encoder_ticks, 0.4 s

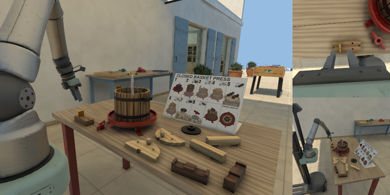R joints -40 30 16 108 -37 39 81, 405 392 140, 30 0 -95, 1 -100 0, 32. Torso joints 461. Base. Camera -27 -483 361, 74 63 -23, 65 -76 1
1595,2385,2234,3272,1627,2490,2971,32,461,0,0,2048

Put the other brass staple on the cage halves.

1575,2393,2230,3273,1620,2485,2995,32,461,0,0,2048
